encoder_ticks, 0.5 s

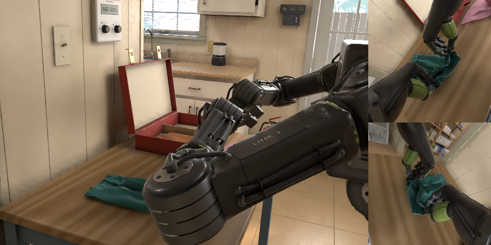R joints 60 45 -74 131 44 -72 48, 384 -67 90, -2 2 -100, 80 60 0, 0, tips 16 43 122, 22 56 125, 4 55 124, -12 51 121, -27 54 109. L joints 61 40 -77 131 40 -78 57, 380 52 85, -3 -1 -100, -86 52 2, 0, tips 17 -42 122, 21 -58 125, 4 -57 124, -13 -53 122, -28 -55 109. Torso joints 447. Base. Camera 126 784 461, 35 -90 -27, -93 -38 4
2725,2558,1202,3536,2547,1231,2589,0,16,43,122,22,56,125,4,55,124,-12,51,121,-27,54,109,2741,2503,1167,3535,2500,1164,2694,0,17,-42,122,21,-58,125,4,-57,124,-13,-53,122,-28,-55,109,447,0,0,2048

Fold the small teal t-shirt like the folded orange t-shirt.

2823,2489,1252,3350,2745,1218,2466,0,17,54,118,21,47,121,4,52,123,-12,52,121,-27,54,109,2837,2482,1223,3363,2709,1196,2558,0,17,-54,117,20,-50,122,4,-54,123,-13,-53,122,-28,-55,109,447,0,0,2048
